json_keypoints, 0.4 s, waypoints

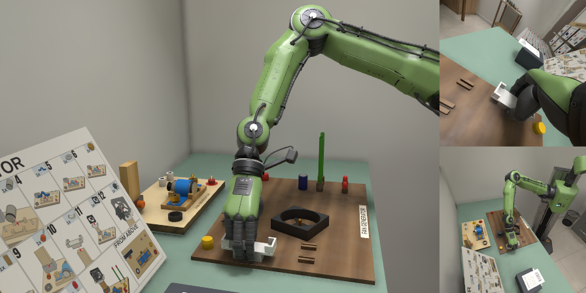R 510 -351 28, 0 0 -100, 85 53 0, 25, tips 15 27 124, 23 67 125, 6 66 125, -10 40 62. Base. Camera 996 167 428, -61 -75 -27, -77 64 -3
{"arm": {"points": [509.8, -351.2, 148.1, 490.8, -362.8, 28.1, 528.7, -339.0, 28.2], "thumb": [15.4, 26.6, 124.1], "index": [23.3, 66.5, 125.4], "middle": [5.9, 66.1, 125.4], "ring": [-10.2, 40.4, 62.2]}, "base": [0.0, 0.0, 0.000]}

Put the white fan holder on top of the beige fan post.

{"arm": {"points": [509.8, -351.5, 151.9, 497.2, -359.4, 31.9, 522.4, -343.0, 31.9], "thumb": [17.2, 46.7, 117.9], "index": [22.6, 54.2, 122.1], "middle": [5.9, 54.0, 121.2], "ring": [-10.2, 41.4, 57.7]}}
